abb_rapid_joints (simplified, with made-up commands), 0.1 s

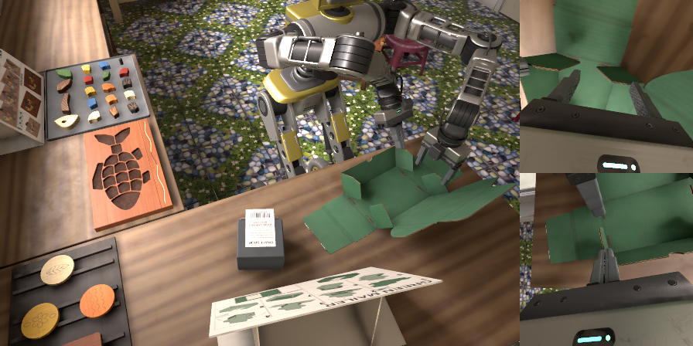R joints 114 -7 -119 117 63 -71 128, 376 57 91, 61 4 -79, 6 -100 -1, 0. L joints 92 20 -96 79 -88 84 -27, 503 64 93, 3 0 -100, 100 6 3, 84. Torso joints 283. Base. Camera 853 -690 867, -57 30 -77, 46 89 0
T_ROB_R: MoveAbsJ [114.2,-6.6,-118.9,116.6,63.0,-71.0,128.3], v10, fine, tool0;
T_ROB_R: g_MoveTo 0.0;
T_ROB_L: MoveAbsJ [92.0,19.5,-96.1,79.4,-88.3,84.1,-26.6], v10, fine, tool0;
T_ROB_L: g_MoveTo 84.0;
Set_torso [282.9];
Set_base [0.0,0.0,0.0];

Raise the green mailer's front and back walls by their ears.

T_ROB_R: MoveAbsJ [114.4,-8.7,-121.9,115.6,58.3,-71.9,131.9], v150, fine, tool0;
T_ROB_R: g_MoveTo 5.0;
T_ROB_L: MoveAbsJ [91.3,18.6,-96.1,76.7,-87.2,84.8,-28.5], v150, fine, tool0;
T_ROB_L: g_MoveTo 56.4;
Set_torso [281.3];
Set_base [0.1,0.0,0.0];
